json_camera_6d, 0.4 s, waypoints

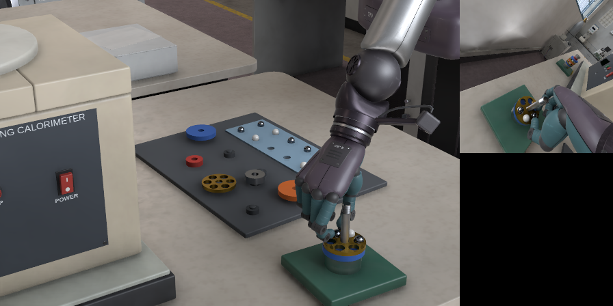R 149 118 1085, 1 91 42, -62 34 -71, 7, tips 18 31 106, 18 63 108, 7 44 71, -10 40 64, -22 39 58. Base. Camera 631, -1 -90 -43
{"arm": {"position": [0.149, 0.118, 1.085], "rotation": [0.786, 0.259, -0.561, -0.618, 0.337, -0.710], "gripper": 0.007, "thumb": [0.018, 0.031, 0.106], "index": [0.018, 0.063, 0.108], "middle": [0.007, 0.044, 0.071], "ring": [-0.010, 0.040, 0.064], "little": [-0.022, 0.039, 0.058]}, "base": [0.000, 0.000, 0.000]}

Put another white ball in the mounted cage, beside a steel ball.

{"arm": {"position": [0.146, 0.049, 1.069], "rotation": [0.791, 0.256, -0.555, -0.612, 0.339, -0.715], "gripper": 0.009, "thumb": [0.018, 0.030, 0.106], "index": [0.018, 0.063, 0.108], "middle": [0.007, 0.044, 0.073], "ring": [-0.010, 0.040, 0.066], "little": [-0.021, 0.039, 0.060]}, "base": [0.000, 0.000, 0.000]}
